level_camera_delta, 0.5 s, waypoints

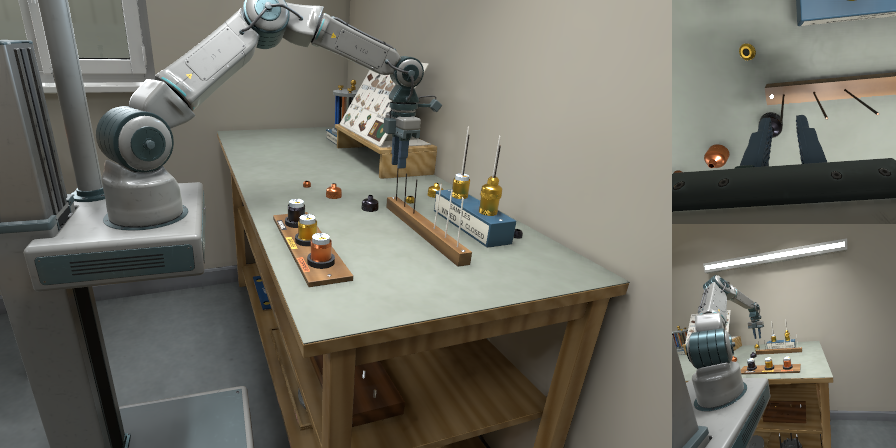R 172 294 1126, 0 100 0, 31 0 -95, 26. Base. Camera 432, 1 39 92, 100 -2 0

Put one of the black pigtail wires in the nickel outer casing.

R502555500 B500500500
